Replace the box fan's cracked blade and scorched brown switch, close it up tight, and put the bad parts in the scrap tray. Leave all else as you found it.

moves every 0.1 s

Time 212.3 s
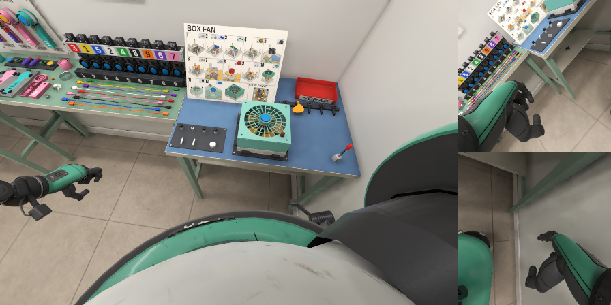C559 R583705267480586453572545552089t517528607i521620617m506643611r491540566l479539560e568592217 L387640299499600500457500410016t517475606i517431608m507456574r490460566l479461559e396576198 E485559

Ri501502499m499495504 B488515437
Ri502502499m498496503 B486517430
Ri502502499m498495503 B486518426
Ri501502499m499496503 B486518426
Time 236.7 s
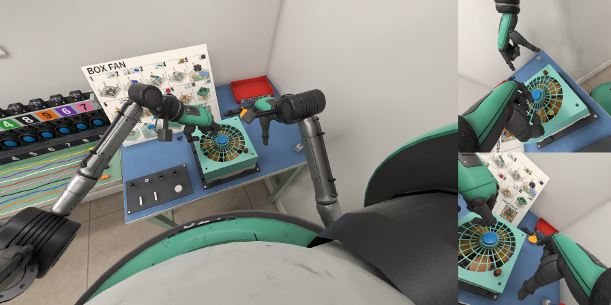C559 R525610338498600501474499596072t515488623i516606624m506544575r491540566l479539560e562600246 L480616331500600500406500466016t517475606i517431608m507456574r490460566l479461559e417585255 E485559

Lt501505509i500492511m499499512
Lt502519517i501478517m498486535
Lt499531515i504469513m499463546
Lt499529507i506477505m501443535
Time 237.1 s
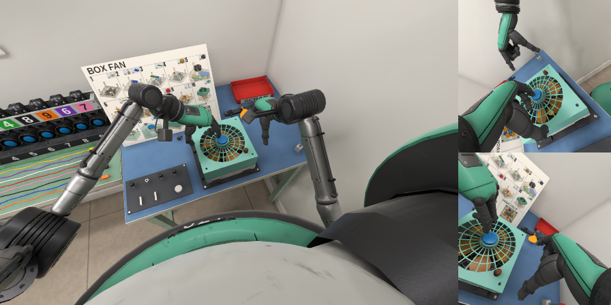C559 R525610338498600501474499596072t515488623i516606624m506544575r491540566l479539560e562600246 L480616331500600500406500466068t518499624i519402626m505432619r490460566l479461559e417585255 E485559

Lt498519500i505490500m502454515
Lt498508499i503495499m501473502
hold
hold
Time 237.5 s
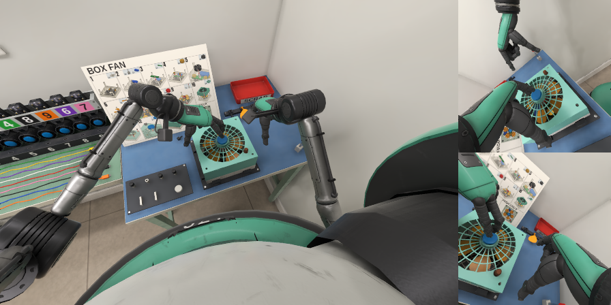C559 R525610338498600501474499596072t515488623i516606624m506544575r491540566l479539560e562600246 L480616331500600500406500466096t515512623i523394624m506394626r490460566l479461559e417585255 E485559

hold
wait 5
L509499502t500492501i500508501m500504499
L517498505t500487501i500513501m500509499
L521498507t500485501i500514501m500511500
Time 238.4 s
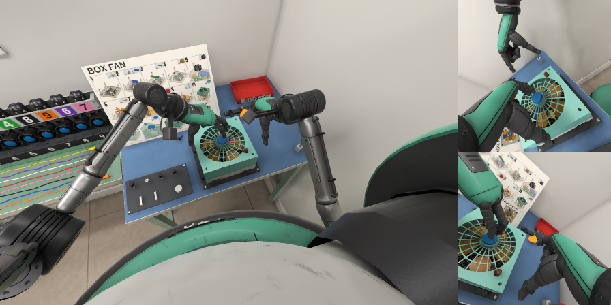C559 R525610338498600501474499596072t515488623i516606624m506544575r491540566l479539560e562600246 L483615333500600500406500466089t515504624i523402625m506398625r490460566l479461559e419585257 E485559

L521498507t500488500i500512500m500513500
L521500506t500495500i500505500m500512500
L519502505t500494500i500504500m500510500
L512508503i500504500m500505500
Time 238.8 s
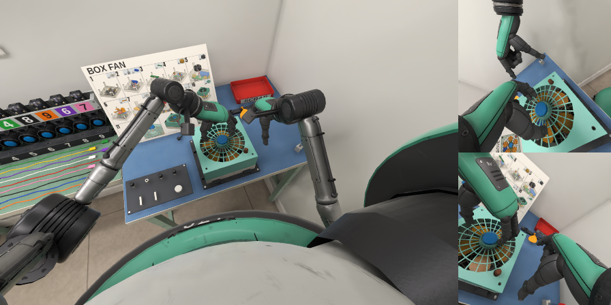C559 R525610338498600501474499596072t515488623i516606624m506544575r491540566l479539560e561600246 L492616335500600500406499466065t515493624i523413625m506414625r490460566l479461559e425584261 E485559

L506512502501500499500t500494500i500503500m500501500
L502509501t500482498i500509500m500507499r500499498l500500498
L500503500t500496500i500502500m500503500r500499500l501500500
L499500499500500500500t500505500i500499500m501500500r500500501l500500501
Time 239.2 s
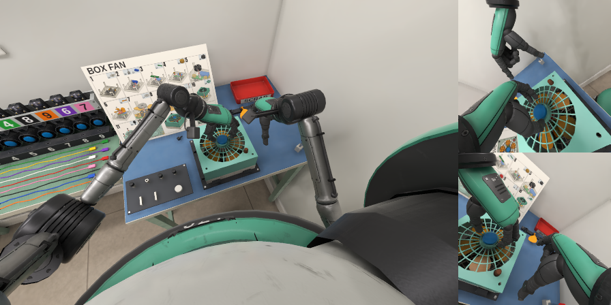C559 R525610338498600501474499596072t515488623i516606624m506544575r491540566l479539560e562600246 L494619336500600500406500466045t515480624i523420625m506420625r490459565l479461559e426585261 E485559

Lm500497501
L500500500
Lm500499500
hold
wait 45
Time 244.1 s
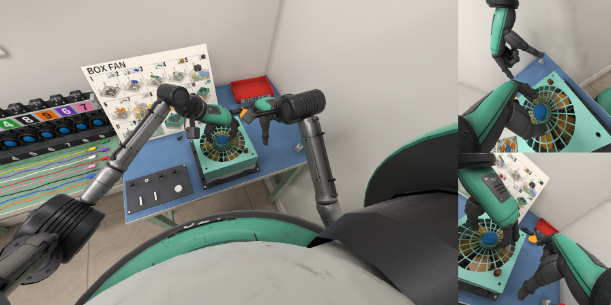C559 R525610338498600501474499596072t515488623i516606624m506544575r491540566l479539560e562600246 L493619336500600500406500466058t515490624i523417625m506416625r490460566l478461560e426585261 E485559

Rt500506502i499492502e504500502 L499506501500500501500t500496500i500503500m500503500
Rt500512502i499487502e508499503 L499512502t500494500i500505500m500505500
Rt500514501i500484497 L500514502500499501500m500505500
Ri500489494 L500512500t500496500i500505500m500505500
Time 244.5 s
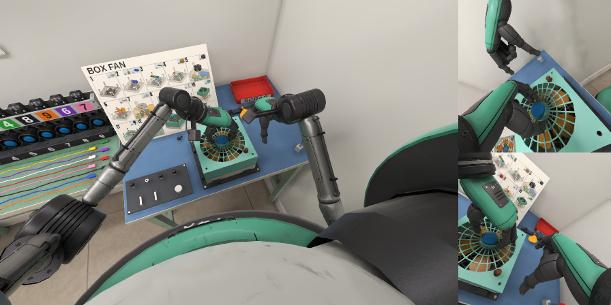C559 R525610338498600501474499596055t515498624i515591625m506544575r491540566l479539560e564600247 L493623336499600500406499465049t515485624i523421625m506421625r490460566l478461560e427585261 E485559

Ri500490487 L500507499500500500500t500496500i500505500m500505500
Ri501489485 Li500502500m500501500
Rt500500497i502489489 Lt499496500i500499500m500499500
Rt500505493i501490495 Lt499496500
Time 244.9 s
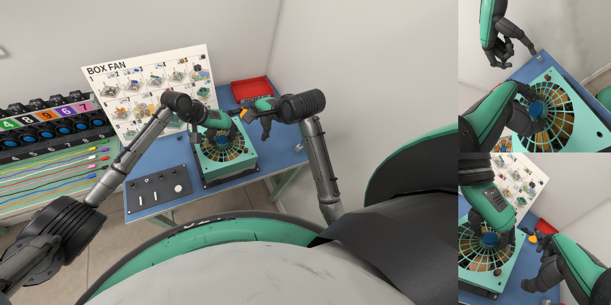C559 R525610338498600501474499596041t515504624i516576608m506544575r491540566l479539560e563600247 L493625336499600500406499465044t515481624i523423626m506422625r490460566l478461560e427586260 E485559

Rt501511485i501494499 Lt500496500
Rt500510484i500495500 Lt500496500
Rt500509489i500497500 Lt500496500
Rt500509495 Lt501486497i500508499m500508498r500500498l500500499
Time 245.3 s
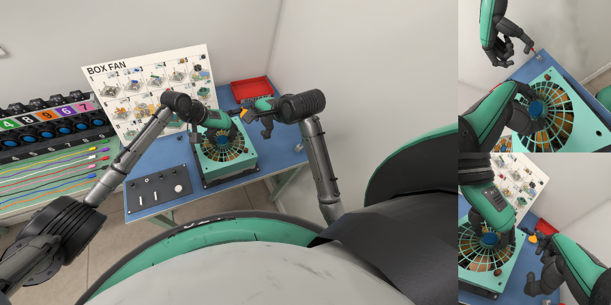C559 R525610338498600501474499596024t516517608i517569607m506544575r491540566l479539560e564600247 L493625336499600500406499465043t515479625i523421626m506421625r490460566l478461560e427586260 E485559

Rt501507499i500499500 Lt502471491i499516497m499515496r500500497l501500497
Rt500503499i501493498m500500498r499501499l500500499 Lt504460484i498522495m499521493r500500497
Rt500498500i500499500m500500499r499500500l501500500 L500498500r500500497l501499497
Rt501503500m500500501 L501494500t504461484i498522495m500522493r500500497
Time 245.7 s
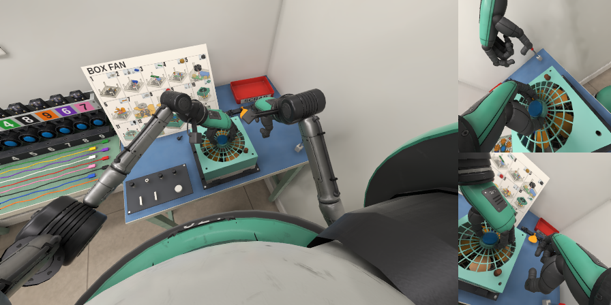C559 R525610338498600501474499596017t516523606i518565607m506544573r490540565l479539559e564600247 L493625336499600500406499465038t516476624i524424625m505423625r490460563l479460557e427586260 E485559

Rt501507499i501496499m500500499r500500499l500500499 L501482501r500500497l500500498
Rt501501500i500501501m500500501r500500501l500499500 L500470501m500521493r500500497l500500498
Rt500501500r500500501 L500462499500501499500e492489511
Rm500500501l500500501 L499459498t503460483r500499497l500499498
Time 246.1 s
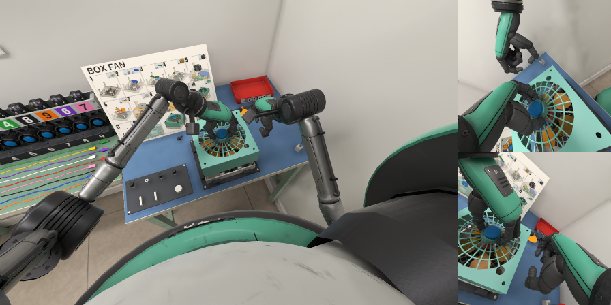C559 R525610338498600501474499596014t517526606i518566608m506543574r490540566l479539560e564600246 L493614336499600500406500466037t516477624i525425625m505424625r490460560l479460554e425583263 E485559

L496459496
L490464492
L476477482t504460483r500499498l500499498
R499500499500501500500 L462491472
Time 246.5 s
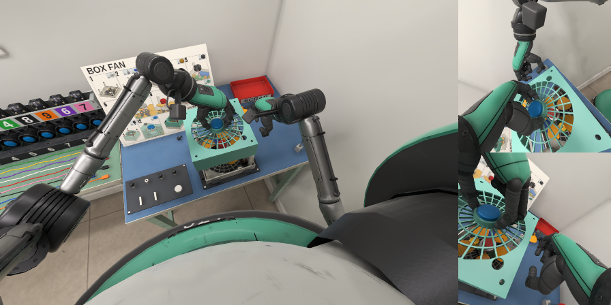C559 R525610338498600501474499596014t517527606i517567608m506543574r490540566l478539560e563600246 L488600332500600500406500466037t515477624i525425625m505424625r490459557l478459552e419580263 E485559

R496502494500504499500e506499498 L455498467
R492505489500507499500e511498495 L454500466t505460483r499498499
R489509486500511499500e510498493 L455501466
R488511483499514499500e505498491 L455501466
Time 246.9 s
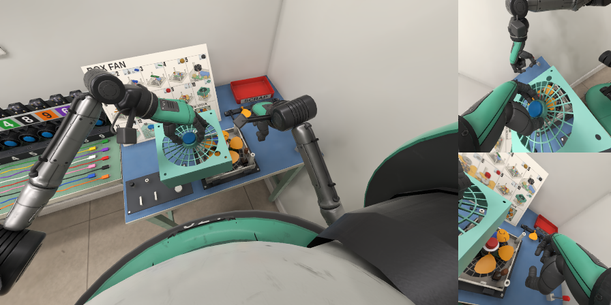C559 R522612334499600501484499599014t517527606i517567608m506543574r490540566l478539560e567599245 L469599318500600501406500466037t515477624i525425625m505424625r490457556l478458551e405581247 E485559

R487512482499516499500e503499492 L455501466
R487512482500515499500e503499495 L454501467
R490513486500512500500e506499499 L454503467
R493513491499508500500e508498502 L456506467
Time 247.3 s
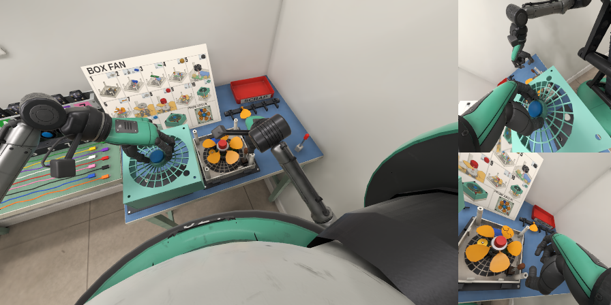C559 R517617327500600501505499600014t517527606i517567608m506543574r490540566l478539560e569599242 L450600304500600501406500466037t515477624i525425625m505424625r490457556l478458551e392575226 E485559

R497516495499504500500e507498501 L463517472
R499517498 L471528479
R500512499 L482538487
L492542494500500500500
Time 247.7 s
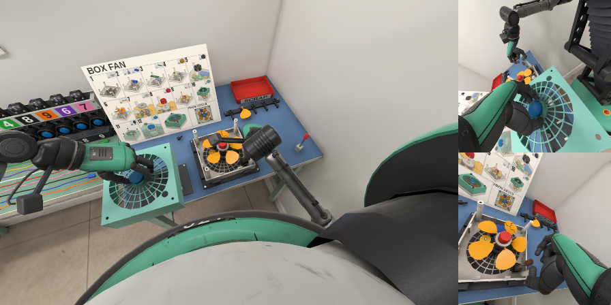C559 R516623326500600500509500600014t517527606i517567608m506543574r490540566l478539560e571598242 L437611294500600500406500466037t515477624i525425625m505424625r490457556l478458551e387568210 E485559

L498543499
L500541500
L501531500
R500500500 L501521500
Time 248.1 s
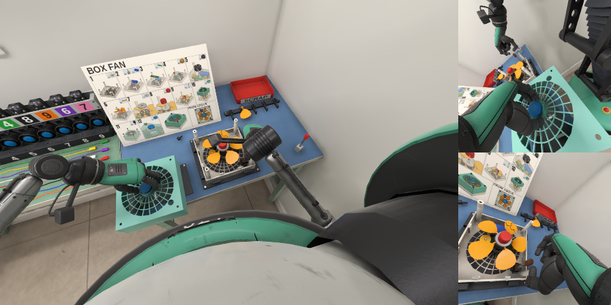C559 R516623326500600500509500600014t517527606i517567608m506543574r490540566l478539560e571598241 L437628293500600500406500466037t515477624i525425625m505424625r490457556l478458551e391573209 E485559

L501515500i496521494
L500512500
L500506500
hold
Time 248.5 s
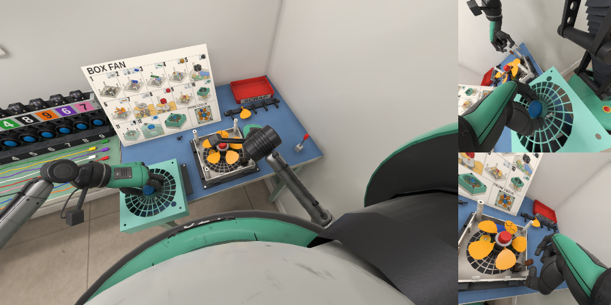C559 R516623326500600500509500600014t517527606i517567608m506543574r490540566l478539560e571598242 L437632294500600500406500467038t515476624i523424625m505424625r490457556l478458551e392574209 E485559

hold
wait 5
R499499501
hold
hold
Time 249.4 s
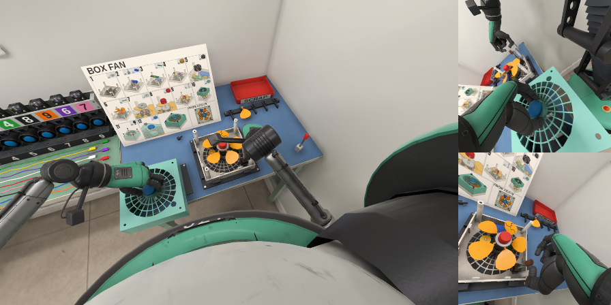C559 R516623326500600500509500600014t517527606i517567608m506543574r490540566l478539560e570598242 L437632294499600500406499467037t515476624i523424625m505424625r490457556l478458551e392574209 E485559

hold
R500500500 L500499500500500500500
hold
hold
hold
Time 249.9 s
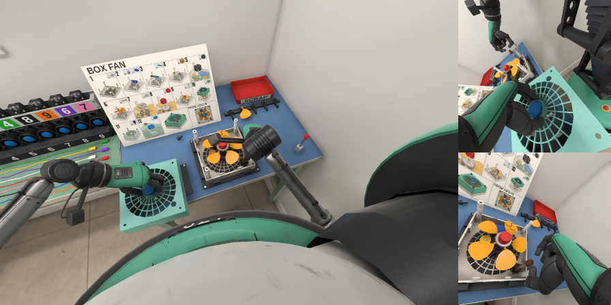C559 R516623326500600500509500600014t517527606i517567608m506543574r490540566l478539560e571598242 L437632293499600500406499467037t515476624i523424625m505424625r490457556l478458551e392574209 E485559

R500506500 L500501500500500499500t505463485i498520495m501519494
R500513501 L499503499t502483496i499509499m501509498
R500516501 L499503499500500499500t500501500i500499500m499500500
R500514501 Lm499499500
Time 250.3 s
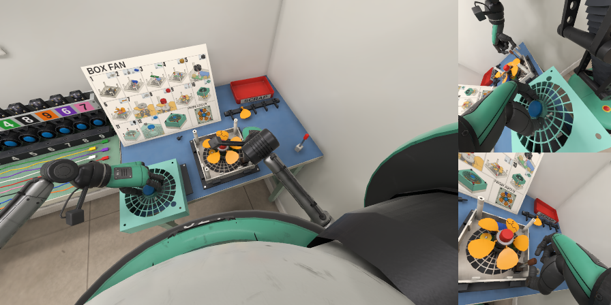C559 R516628326500600500508500600014t517527606i517567608m506543574r490540566l478539560e571598241 L437632294499600500406500467039t515477624i524423626m505422625r490457556l478458551e392574209 E485559

R500508500 Lt500502500i499499500m500499500
Lt500502500i499498500m500498500
Lt500504500i500497500m500497500
Lt500512500i500493500m501493500r500502504l500502504
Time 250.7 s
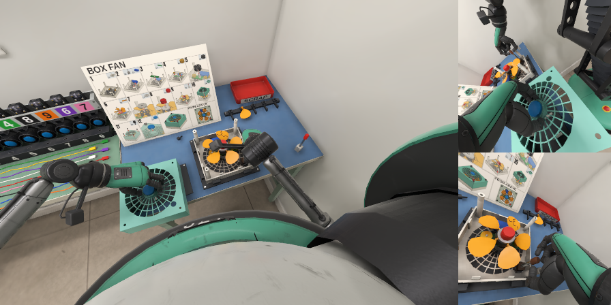C559 R516630326500600500508500600014t517527606i517567608m506543574r490540566l478539560e571598240 L437633294500600500406500467043t515478624i523420625m505420625r490457556l478458551e392574209 E485559

Lt500513500m502493500l500501503
Lt500512501i500497500m502494500r500502507l501502505
Lt500509501m501496500r500500504l501500503
Lt500502501i500504500m500504500r500501506l501501505
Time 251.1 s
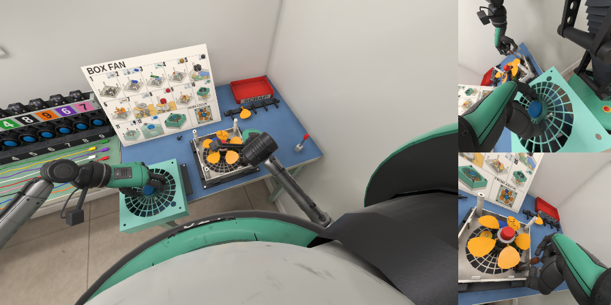C559 R516630326500600500509500600014t517527606i517567608m506543574r490540566l478539560e571598240 L437632294500600500406500466059t515488624i523415626m507412625r490459562l478460556e392574209 E485559

Lt500499500i500505500m500505500
Lm500505500
Rt500503500i500497500 Lt500495500
R499500500500501500500t500505500i500495500 Lt501484498i500507499m499507499r500499498l500500498
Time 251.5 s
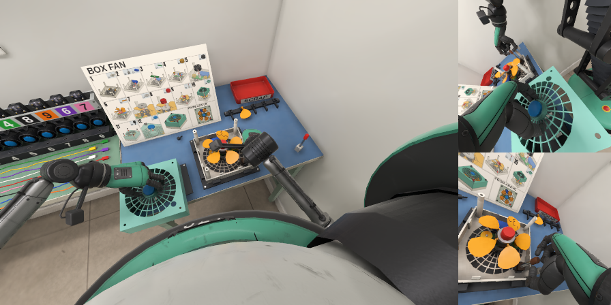C559 R516630326500600500509500600013t517527606i517567608m506543574r490540566l478539560e571598240 L437632294499600500406500467054t515488624i523420626m507418625r490460566l479461560e392574209 E485559

Ri500495500 Lt502475496i499511499m499511498r500500497l501500497
Ri501494500 Lt501480497i499509499m500508498r500500497
Ri501494499 Lt501490498i500508499m500507499r500500497l501499497
R500500500t501502500i501494499 Lt500494499i500506499m500505499r500500497
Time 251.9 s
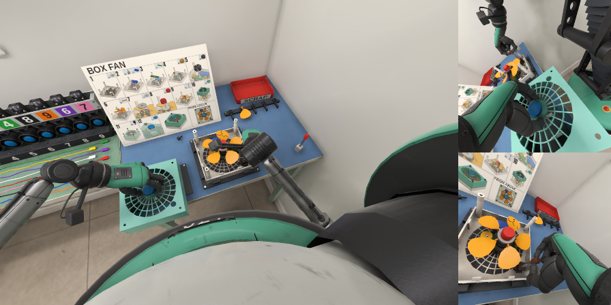C559 R516630326500600500509500600005t517532606i518559608m506543574r490540566l478539560e571598240 L437633294500600500406500467040t515477623i523423625m506422625r490460563l479461556e392574209 E485559

Rt500503500i500495500 Lt500497500i500505500m500504500r500500497l500500498
Rt500501499i500498499r500500499l501500499 Lt500499500i500503500m500503500r500500497l500500498
Rt501504497i501495496m500500497r500500497l501500497 Lt500500501m500502500r500499498
Rt501508496i502492495 Lt500500501i500502500m500501500l500499499
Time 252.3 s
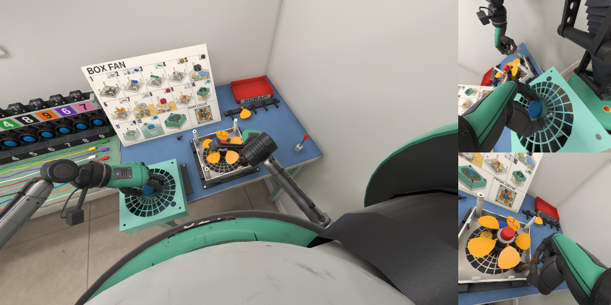C559 R516630326500600500509500600003t517532606i518558608m506543573r490540565l479539559e571598240 L437633294500600500406500467041t515478624i524423625m506422625r490460559l479460554e392574209 E485559

R500499500m500500497r500500497l501500497 Lt499501501i500501500r500499501l500500501
R499492500t501509496i502490495m500500497r500500497l501500497 Lr500499502l500500502
R499483501t500505498i501492497m500500497r500500497 Lt500502500m500501500r500500502
R498472502t500503499i500495498m500500497r500500497l500500498 Lr500500502l501500502
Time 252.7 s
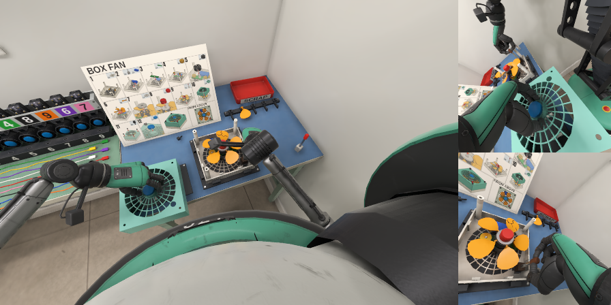C559 R516626326500600500509500600002t518533606i519558608m506543569r490540561l479539555e570598241 L437632294500600500406500466042t515479624i524423626m506422625r490459561l478460555e392574209 E485559

R497465502m500500497r500501497l500500498 Lr500500502
R497459502m500500497l500501498e495503522 Lr500500502l500501502
R498456503i501495497m500500497r500501498e496502530 L499501499
R500459511i501494497m500501498r500501499l500501499e494501536 L499489499
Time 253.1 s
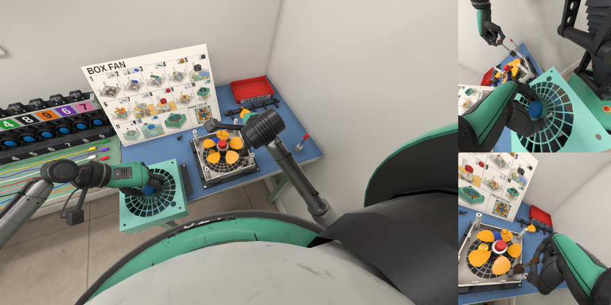C559 R515610327500600500510500600002t518533606i518558609m506544565r490540558l479540553e568599250 L437632294500600500406500467042t515480624i524423626m506422625r490459563l478461557e392574209 E485559

R500467521t500504498i502493496m500501498r500501499l500501499 L501475501
R502480537t500505498r500501499l500501499 L507466506500504499500t500505500i500497500m500498500r500500501
R502493550i501493496m500501499l500501499e491494541 L515466512500508500500t500506500i500496500m500497500r500500502l501500502
R503499557t500505497r499501499e496491542 L524476520500515500500
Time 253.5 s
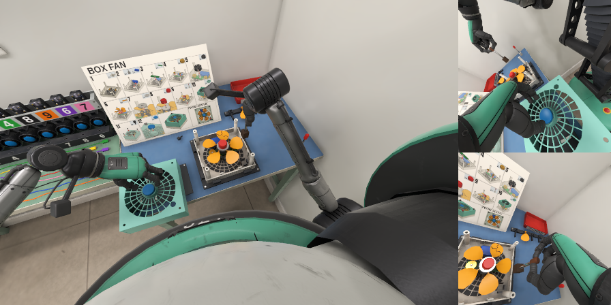C559 R515601342500600500509500600003t518533606i519557609m506545563r490542557l478541552e563598266 L440620296500600500404500472048t515484624i524421625m506421625r490459564l479461558e391573214 E485559

R504501559t500506497i501492495e499488541 L531488525500522500500r500500502
R504501559t500507496i502491494r500501499e497486538 L535496529500525500500i500499500r500501501
R504500558t500508496i502490494r500501499 L537499530500525500500
R504500557 L537499530501524500500
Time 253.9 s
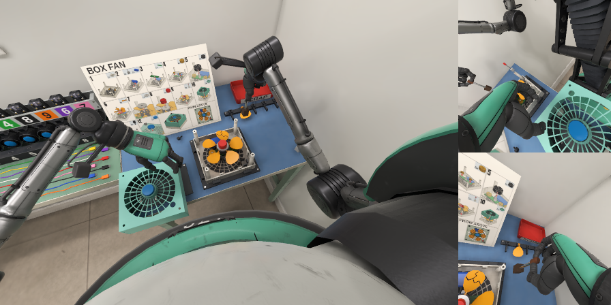C559 R516601366501600499509501600003t518534606i519558609m506545563r490543556l478542551e560592283 L454617308500600500400500506052t515486624i524420625m506420625r490460566l479461559e399581237 E485559

R503500557 L537499530501524500500
R503501557 L538499530500524500500
R503501557 L538500530500524500500
R503502557e493469534 L538500530501524500500
